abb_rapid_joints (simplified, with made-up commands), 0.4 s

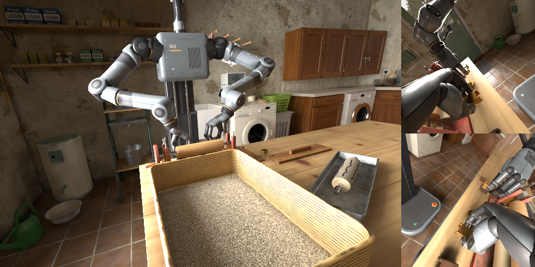R joints 11 52 -54 119 50 -59 -32, 366 -134 846, 1 -23 -97, 5 97 -23, 19, tips 16 30 123, 25 65 125, 6 67 124, -14 59 121. L joints 38 58 -79 120 67 -33 -28, 370 38 884, 0 -6 -100, 2 100 -6, 19, tips 16 -29 123, 25 -64 124, 6 -65 125, -14 -59 121. Torso joints 797. Base. Camera 1149 -296 1163, -91 31 -28, 34 94 -6
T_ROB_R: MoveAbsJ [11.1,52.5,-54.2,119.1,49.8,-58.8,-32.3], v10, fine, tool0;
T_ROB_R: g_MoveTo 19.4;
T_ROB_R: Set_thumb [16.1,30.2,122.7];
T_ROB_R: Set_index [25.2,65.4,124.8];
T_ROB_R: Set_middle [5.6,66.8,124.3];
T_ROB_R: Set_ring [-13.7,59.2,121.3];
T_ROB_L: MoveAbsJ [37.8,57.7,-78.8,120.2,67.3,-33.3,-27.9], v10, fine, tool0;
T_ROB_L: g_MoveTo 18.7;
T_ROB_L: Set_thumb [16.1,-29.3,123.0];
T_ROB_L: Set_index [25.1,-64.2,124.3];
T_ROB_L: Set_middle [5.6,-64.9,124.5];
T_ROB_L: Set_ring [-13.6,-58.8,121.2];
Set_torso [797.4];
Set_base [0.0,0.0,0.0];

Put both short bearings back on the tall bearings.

T_ROB_R: MoveAbsJ [15.1,58.9,-47.6,128.7,58.4,-66.5,-29.3], v300, fine, tool0;
T_ROB_R: g_MoveTo 4.8;
T_ROB_R: Set_thumb [18.8,48.4,116.7];
T_ROB_R: Set_index [24.1,52.0,120.7];
T_ROB_R: Set_middle [5.6,59.7,121.5];
T_ROB_L: MoveAbsJ [44.5,65.7,-71.8,130.9,76.9,-40.1,-24.3], v300, fine, tool0;
T_ROB_L: g_MoveTo 3.7;
T_ROB_L: Set_thumb [18.6,-47.8,116.6];
T_ROB_L: Set_index [24.1,-52.6,120.5];
T_ROB_L: Set_middle [5.6,-57.1,121.6];
T_ROB_L: Set_ring [-13.4,-59.3,121.2];
